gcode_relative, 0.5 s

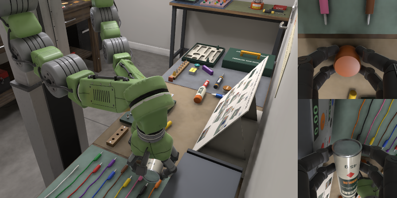R 583 -271 1039, -6 21 -98, -97 -26 0, 36, tips 19 -26 146, 18 26 146, -18 27 146, -18 -27 146. L 461 -100 881, 0 0 -100, -100 0 0, 26, tips 18 21 147, 18 -22 147, -18 -22 147, -18 23 147. Base. Camera 791 -670 1551, -41 72 -56, 87 49 1

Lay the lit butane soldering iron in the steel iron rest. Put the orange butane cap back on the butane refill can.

T1 G91 G1 X0.2 Y-0.3 Z-0.2 A0.0 B0.0 C0.0 S21.2
T2 G91 G1 X1.9 Y13.4 Z26.9 A-7.0 B0.0 C1.0 S5.1
T2 M100 (thumb) 0.2 -6.0 -1.6
T2 M100 (index) 0.0 8.6 -3.3
T2 M100 (middle) 0.0 7.9 -3.6
T2 M100 (ring) 0.0 -8.7 -2.6
